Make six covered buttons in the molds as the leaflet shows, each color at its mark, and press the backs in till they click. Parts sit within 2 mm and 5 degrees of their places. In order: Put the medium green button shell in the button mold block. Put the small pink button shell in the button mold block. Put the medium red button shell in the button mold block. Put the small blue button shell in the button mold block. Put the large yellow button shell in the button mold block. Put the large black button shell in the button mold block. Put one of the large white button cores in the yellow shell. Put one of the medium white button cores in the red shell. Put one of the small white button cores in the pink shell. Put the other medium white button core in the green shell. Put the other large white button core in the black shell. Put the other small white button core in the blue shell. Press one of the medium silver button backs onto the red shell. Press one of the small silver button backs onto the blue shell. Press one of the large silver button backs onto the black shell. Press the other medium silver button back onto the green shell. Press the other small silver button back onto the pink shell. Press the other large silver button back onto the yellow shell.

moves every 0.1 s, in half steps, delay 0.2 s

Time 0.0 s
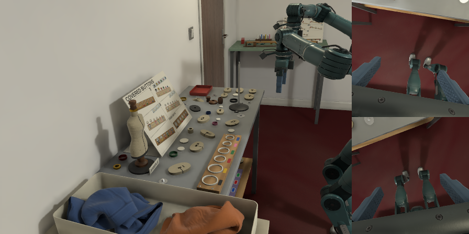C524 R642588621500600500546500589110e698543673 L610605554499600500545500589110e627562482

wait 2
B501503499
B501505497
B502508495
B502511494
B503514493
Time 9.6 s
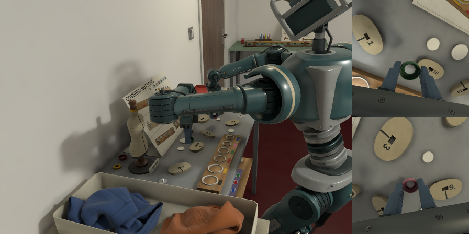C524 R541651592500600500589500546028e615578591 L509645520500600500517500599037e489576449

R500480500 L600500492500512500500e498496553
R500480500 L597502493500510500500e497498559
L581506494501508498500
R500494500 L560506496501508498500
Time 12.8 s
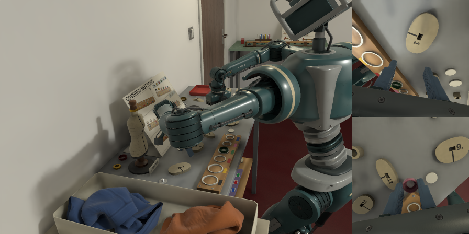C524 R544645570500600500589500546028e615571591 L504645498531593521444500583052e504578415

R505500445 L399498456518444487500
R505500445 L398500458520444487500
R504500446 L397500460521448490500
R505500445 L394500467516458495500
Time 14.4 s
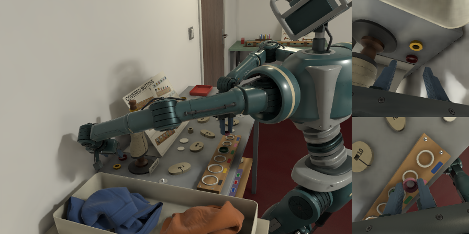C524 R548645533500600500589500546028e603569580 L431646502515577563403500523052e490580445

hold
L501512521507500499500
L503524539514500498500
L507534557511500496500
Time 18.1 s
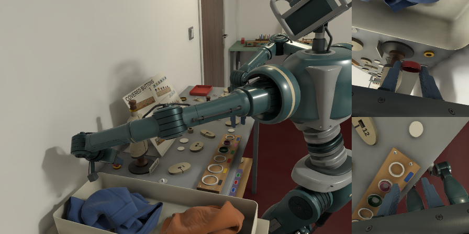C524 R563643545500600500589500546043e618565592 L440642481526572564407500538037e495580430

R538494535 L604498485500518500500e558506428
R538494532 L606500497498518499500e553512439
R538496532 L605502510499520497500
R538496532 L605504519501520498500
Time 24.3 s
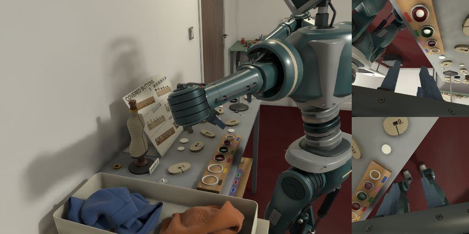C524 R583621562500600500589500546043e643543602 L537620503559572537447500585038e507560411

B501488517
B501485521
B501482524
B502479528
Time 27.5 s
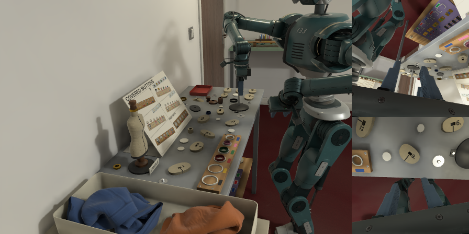C524 R573621588500600500511500599043e573543660 L597620517502572569400500503038e657560441

B501482525
B501485521
B501488517
B501490513
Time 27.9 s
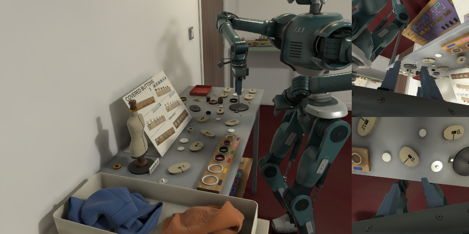C524 R571621590500600500502500600043e564543662 L601620521496572569400500494038e668560451

B500493509
B500496505
hold
hold
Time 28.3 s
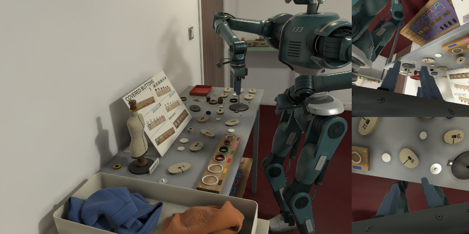C524 R570621590500600500498500600043e561543662 L603620523493572569400500490038e672560456

hold
hold
R487510516500498500500
R471522535500494500500
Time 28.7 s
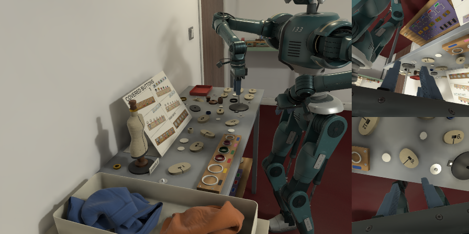C524 R570621590500600500497500600043e560543662 L603620523493572569401500490038e673560456

R453534555500490500500
R441544569500488500500
R437548576500486500500
R437548576500486500500
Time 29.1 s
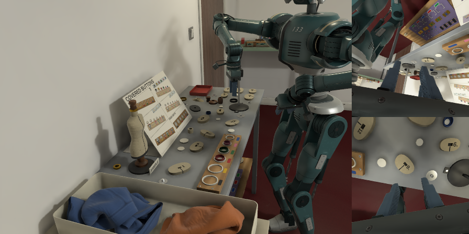C524 R564625597500600500493500600043e562545669 L603620523493572569401500490038e673560456

R437548576500486500500e524520550
R436550575500486500500e521518539
R437554572502486501500
R444560568502486501500
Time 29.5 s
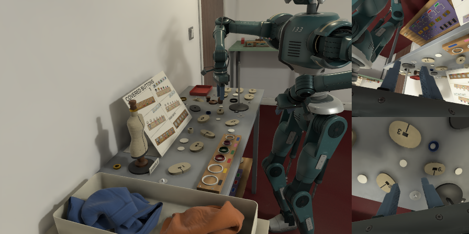C524 R551635613500600499483501599043e567551682 L603620523493572569401500490038e673561456

R460560549500488500500
R475552528500492500500
R489530513
R496510503
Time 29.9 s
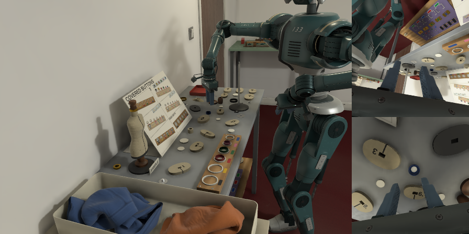C524 R539648627500600500474500596043e569557687 L603620523493572569401500490038e673560456

hold
hold
R498522499
R496542498
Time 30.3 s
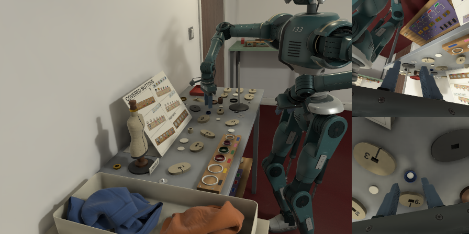C524 R538652628500600500472500596043e569559686 L603620523493572569401500490038e673560456

R496544498
R498534499
R499520502
R500510500
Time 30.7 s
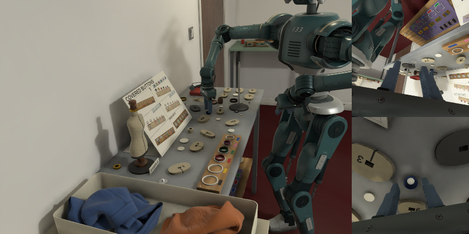C524 R537659628500600500472500596043e568562684 L603620523493572569401500490038e673560456

hold
hold
R500500500500500500460
R500500500500500500460
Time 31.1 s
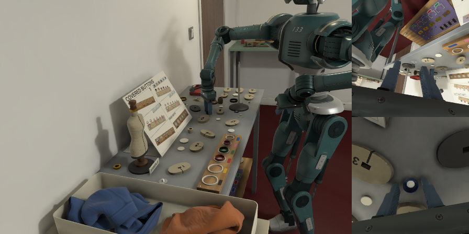C524 R537661628500600500472500596043e568564683 L603620523493572569401500490038e673560456

R500500500500500500462
hold
R500496500 L499500497
R500476500 L497498487494500499500
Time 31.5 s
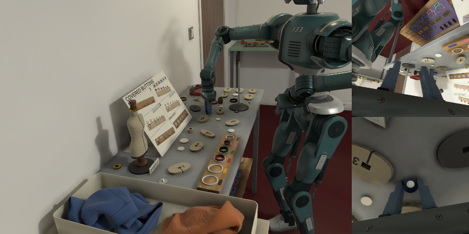C524 R537661628500600500472500596028e568564683 L603620523493572569401500490038e673560456

R502454496 L493496474487500498500
R505434476e496464498 L489494463485500499500
R510426449 L487494453480500499500
R515446420 L485492445477500497500
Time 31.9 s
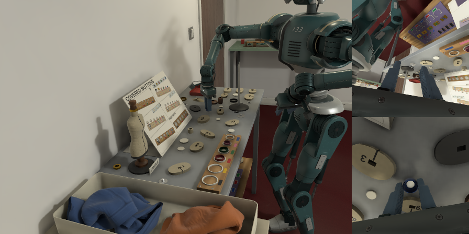C524 R537655627500600500472500596028e568562685 L602619519494576565401500490038e673560456

R520474401 L483492440475500496500
R520494392 L482490437472500497500
R520498389 L483490436472500497500
R521500390e473502406 L484492438472500497500
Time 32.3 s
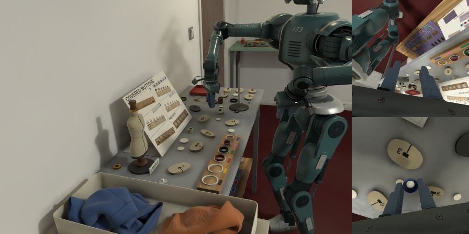C524 R541645610500600500472500596028e564557676 L599618508495586551401500490038e672560456

R521500390e478504404 L484492438472500497500
R520500392 L482490437472500497500
R522500393 L482490437472500497500
R521500390 L482490437472500497500
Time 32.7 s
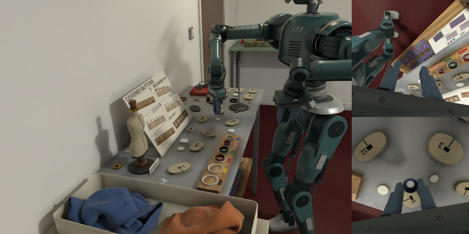C524 R545645586500600500472500596028e558558656 L595616494497595532401500490038e669559455

R521500390 L484492438474500498500
R521500390 L486492444476500499500
R519502395 L487494449477500497500
R518504411 L487494458481500497500
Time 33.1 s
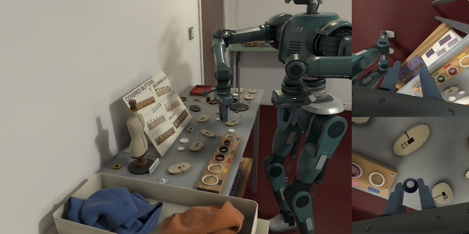C524 R550645563500600500472500596028e557561635 L592614481499599514401500490038e665559454

R512504435 L488494465485500499500
R506502465 L495496479489500499500
hold
R500500500
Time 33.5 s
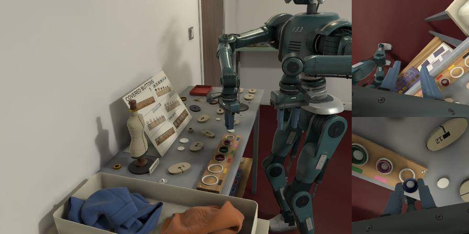C524 R553646546500600500472500596028e561565618 L590612472500600501401500490038e662558454

hold
R498504499
R499530497
R500554496501500498500
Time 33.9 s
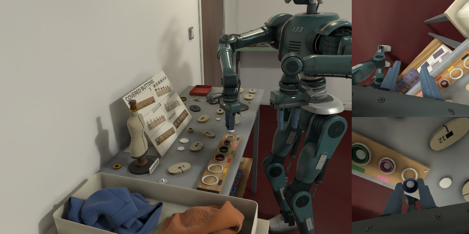C524 R554646545500600500472500596028e562566617 L590612472500600500401500490038e662558454

R499552497
R498532499
R500516500
R500510500500500500510
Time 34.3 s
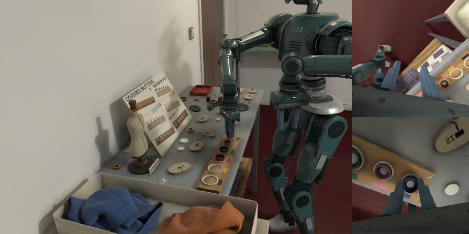C524 R553655544500600500472500596028e564571614 L590612472500600500401500490038e662558454

R500506500
hold
hold
R500496500
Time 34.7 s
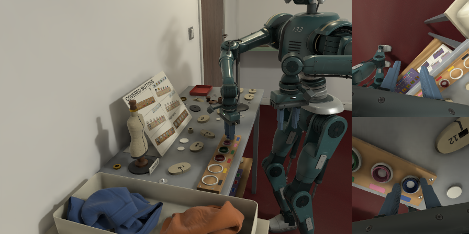C524 R553656544500600500472500596038e564573614 L590612472500600500401500490038e662558454

R499476502500504500500
R496456507500508500500
R487448536499514502500
R477450569500518500524
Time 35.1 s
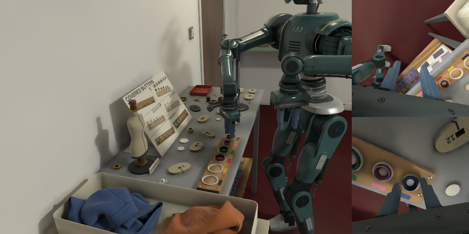C524 R553653545500600500474500596038e564571614 L590612472500600500401500490038e662558454

R469468594500520500500
R467488602500520500500e479472595
R466498604500520500500e487478594
R464498603501520498500e493486590
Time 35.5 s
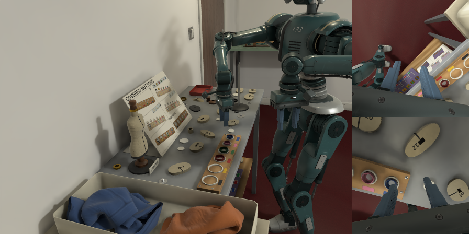C524 R548645560500600500487500599055e558564628 L590612472500600500401500490038e662558454

R466502604501520498500e499488591
R464500603500520500500
R464500603500520500500
R466500604503520499500
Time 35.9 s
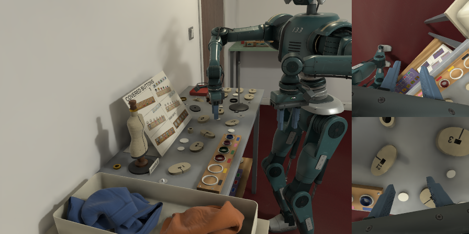C524 R540645582500600499502501600062e557560648 L590612472500600500401500490038e662559454

R466500604503520499500
R464500603500520500500
R466500604500520500500
R466502604500520500500e528490565
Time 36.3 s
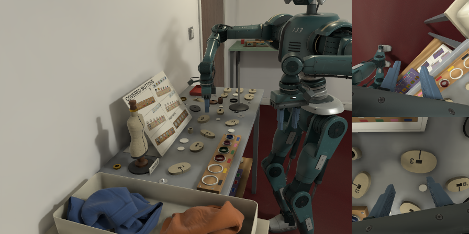C524 R533645604500600500516500599062e560558665 L590612472500600500401500490038e662559454

R464500603500520500500
R464500603500520500500
R466502604503520499500
R466500604503520499500
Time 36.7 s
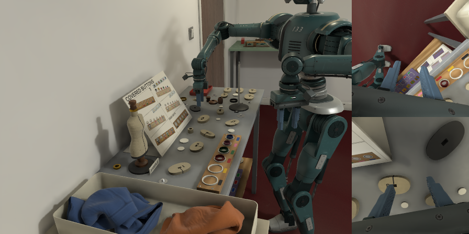C524 R525645626500600499531501595062e565557680 L590612472500600500401500490038e662558454

R464500603500520500500
R464500603500520500500
R464500603500520500500
R466500604500520500500
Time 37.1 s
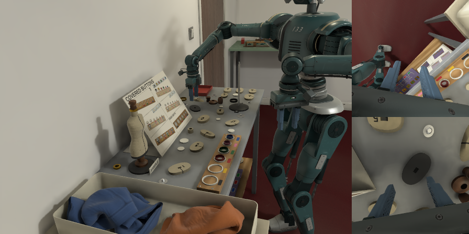C524 R518645648500600500545500590062e572558690 L590612472500600500401500490038e662558454

R466502604500520500500
R464502603500520500500e504504504
R464508603502520501500
R467514598502520501500
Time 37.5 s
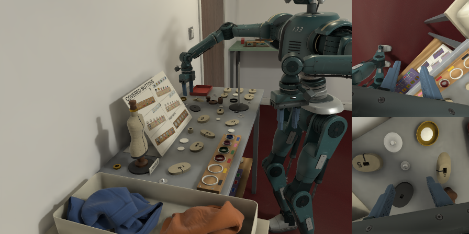C524 R510645670501600499557500582062e575560695 L590612472500600500401500490038e662558454

R477530573500516500500
R484536546500512500500
R493526519
R497508505502502501500
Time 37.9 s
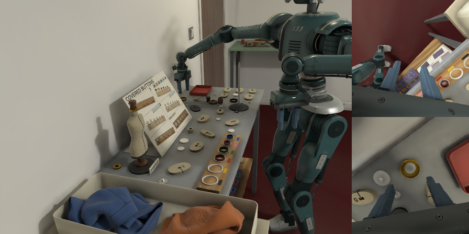C524 R504649689500600499567500574062e574564693 L590612472500600500401500490038e662558454

hold
R500500500
R498504499
R495522502
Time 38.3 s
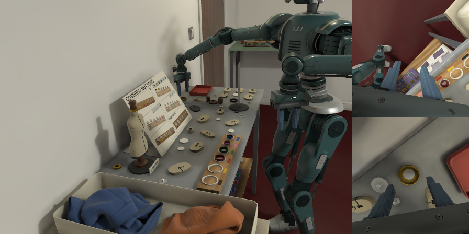C524 R504651690500600500569500573062e573567691 L590612472500600500401500490038e662558454

R489538504
R491542504
R497534501
R500522500
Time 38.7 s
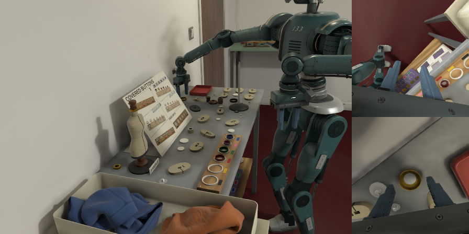C524 R502655690500600500569500573062e571570688 L590612472500600500401500490038e662558454

R500510500
R500504500
R500502500
R500500500500500500460
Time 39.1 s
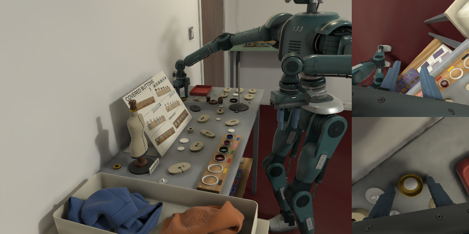C524 R502661691500600500569500573062e570574685 L590612472500600500401500490038e662558454

R500500500500500500460
R500500500500500500460
R500500500500500500460
R500500500500500500490
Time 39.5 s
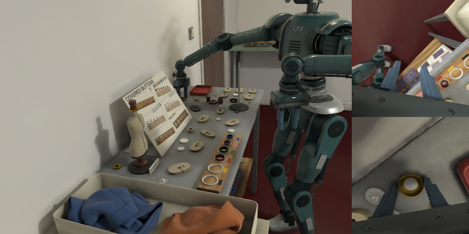C524 R502661691500600500569500573048e570574685 L590612472500600500401500490038e662558454

R500500500500500500490
R500494500500500500490
R504482497
R504468496
R504456496
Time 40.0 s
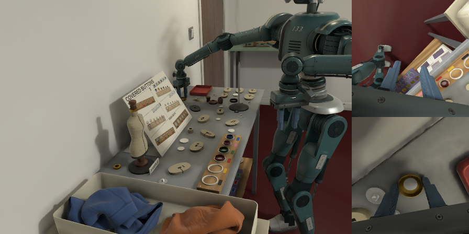C524 R502660690500600500569500573047e570574685 L590612472500600500401500490038e662558454

R505450494
R505450489
R512458466500496500500
R528470431500494500500
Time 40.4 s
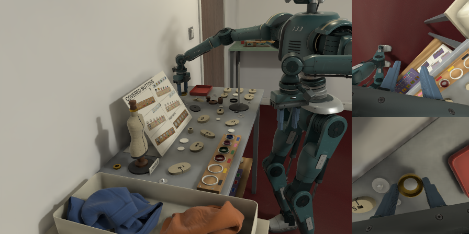C524 R503651689500600500569500573047e573567690 L590612472500600500401500490038e662558454

R538482405500494500500e512466517
R540490397500494500500
R541496395498494499500
R539500394498494499500
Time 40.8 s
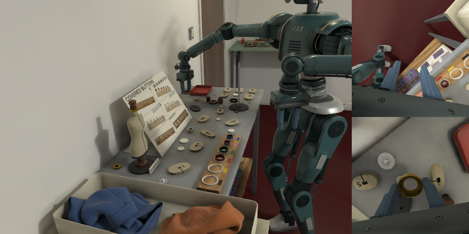C524 R509645674499600501566500575047e576560695 L590612472500600500401500490038e662558454

R539500394500494500500
R541500395500494500500
R541500395498494499500e478492469
R540500397498494499500e472494462
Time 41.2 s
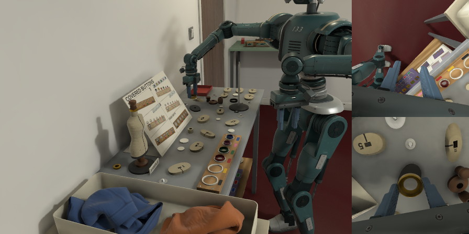C524 R518645652500600500563500578047e574558693 L590612472500600500401500490038e662558454

R540500397500494500500e470494456
R541500395500494500500e468498448
R541498395500494500500
R542500398500494500500
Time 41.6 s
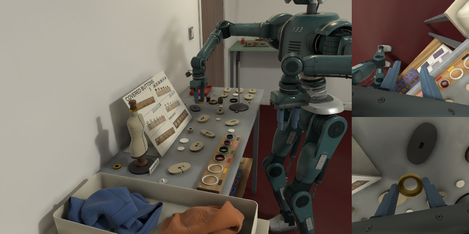C524 R527645630500600500559500581047e569557685 L590612472500600500401500490038e662558454

R540500397500494500500
R541500395498494499500
R541500395498494499500
R540500397500494500500e479502420
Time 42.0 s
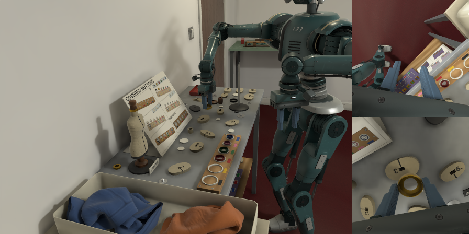C524 R536645607500600501556500583047e562557673 L590612472500600500401500490038e662558454

R540500397500494500500e481502412
R541500395500494500500e488506411
R541500395498494499500e493510407
R540500397498494499500
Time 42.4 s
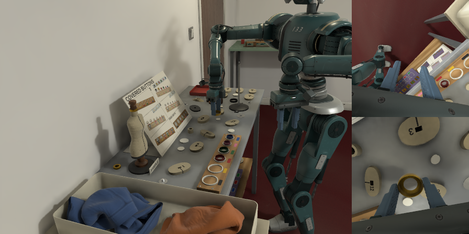C524 R544645585500600501552500586047e557558655 L590612472500600500401500490038e662558454

R537500409
R530500426500496500500
R520500452
R508500479
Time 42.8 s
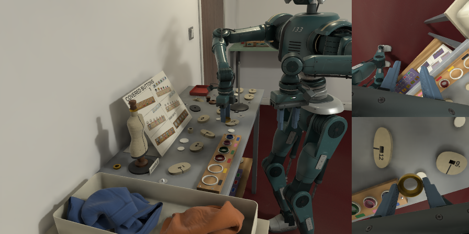C524 R552645567500600500549500587047e557560636 L590612472500600500401500490038e662558454

R502500496
hold
hold
B501501500
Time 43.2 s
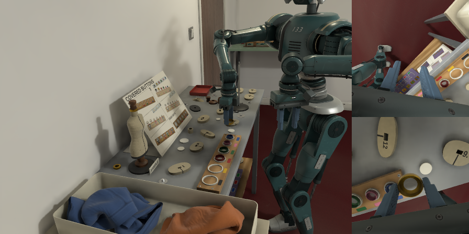C524 R555645560500600500548500588047e558561630 L590612472500600500401500490038e662558454

B502504500
B504508499
B506513499
B509517499
B511521499
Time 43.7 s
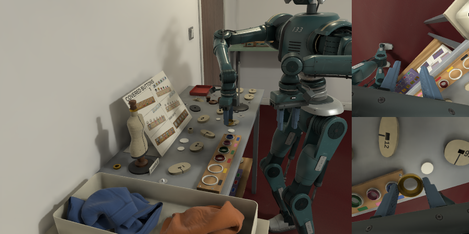C524 R554645559500600500548500588047e557561629 L589612471500600500401500490038e661558452

B513525499
B515528498
B517531498
B518533498
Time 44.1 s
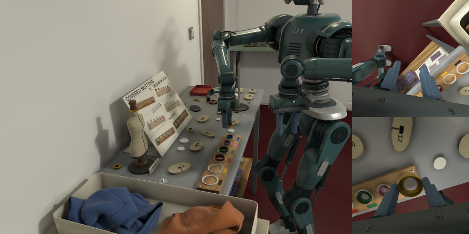C524 R552645552500600500548500588047e554561620 L586612463500600500400500490038e658558443

B518535498
B519537498
B520538498
B521538498
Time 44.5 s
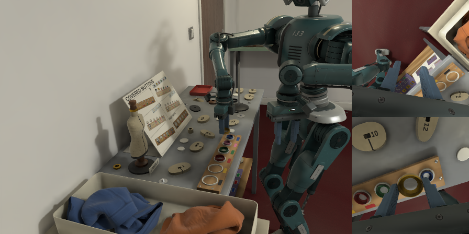C524 R546645536500600500549500587047e550561606 L580612447500600500400500491038e652558428

B520538498
B520539498
B520538497
B519536497
